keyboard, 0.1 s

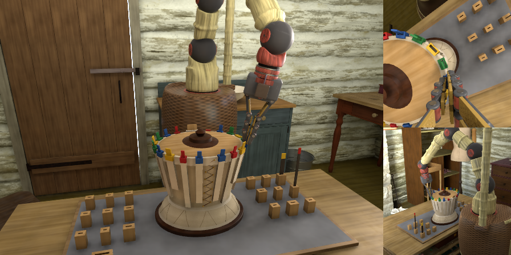R 165 267 722, -19 98 6, 95 20 -25, 1. Base. Camera 551, 0 32 95, 100 0 0

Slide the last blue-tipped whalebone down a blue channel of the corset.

> a1 f1 x1
